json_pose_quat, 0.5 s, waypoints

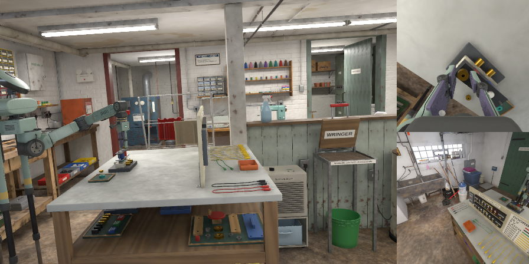R 761 89 1000, 1 0 -100, 59 -80 0, 30. Base. Camera 1144 -1887 1316, 5 99 -13, 100 -6 -6
{"arm": {"position": [0.761, 0.089, 1.000], "rotation": [0.001, 0.950, 0.313, 0.003], "gripper": 0.030}, "base": [0.000, 0.000, 0.000]}

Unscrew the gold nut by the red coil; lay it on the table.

{"arm": {"position": [0.762, 0.089, 1.000], "rotation": [0.000, 0.988, -0.156, 0.000]}}
